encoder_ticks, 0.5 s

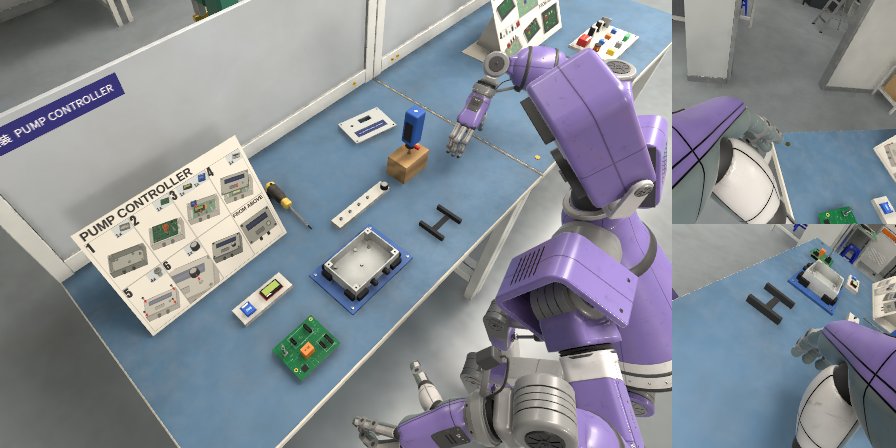R joints 96 84 -66 100 124 -76 -72, 414 -341 80, -4 3 -100, 13 99 3, 96, tips 15 -25 116, 21 118 116, 4 120 117, -12 120 114. L joints -35 50 120 128 91 -88 89, 275 499 318, 67 -33 -66, -28 -94 18, 96, tips 15 12 123, 21 -106 124, 4 -106 125, -13 -107 122. Torso joints 336. Base. Camera 236 699 1006, 32 -51 -80, -86 -51 -2
3141,3008,1294,3187,3463,1180,1228,96,15,-25,116,21,118,116,4,120,117,-12,120,114,1650,2613,3410,3507,3083,1047,3056,96,15,12,123,21,-106,124,4,-106,125,-13,-107,122,336,0,0,2048

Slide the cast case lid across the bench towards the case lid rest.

3131,3019,1316,3151,3337,1390,1593,96,16,-26,115,21,118,117,4,120,116,-12,119,114,1649,2613,3410,3507,3083,1047,3056,96,15,12,123,21,-106,124,4,-106,125,-13,-107,122,336,0,0,2048
